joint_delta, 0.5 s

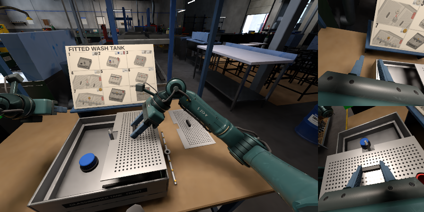R joints 55 22 -43 104 -95 87 -23, 433 21 183, -6 70 -71, 100 1 -8, 50. L joints 42 55 -22 116 -132 81 29, 550 315 221, 76 -6 -65, -9 -100 -1, 40. Torso joints 346. Base. Head -10 34. Camera 117 -15 493, 82 -14 -56, -17 -99 0

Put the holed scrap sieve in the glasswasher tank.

R467509487499483475473488 L499500500501500500500500 B500500500
